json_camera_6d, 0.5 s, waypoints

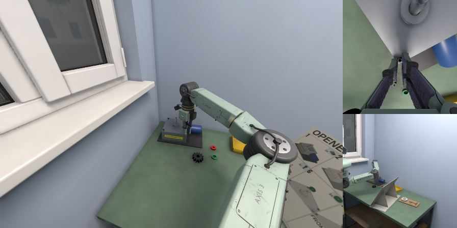R 84 97 679, 0 86 51, 68 -37 63, 8. Base. Camera 535, 0 -86 -51
{"arm": {"position": [0.084, 0.097, 0.679], "rotation": [-0.731, -0.349, 0.587, 0.683, -0.374, 0.628], "gripper": 0.008}, "base": [0.000, 0.000, 0.000]}

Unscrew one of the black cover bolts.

{"arm": {"position": [0.086, 0.095, 0.685], "rotation": [-0.895, 0.233, -0.381, -0.446, -0.456, 0.770], "gripper": 0.007}, "base": [0.000, 0.000, 0.000]}
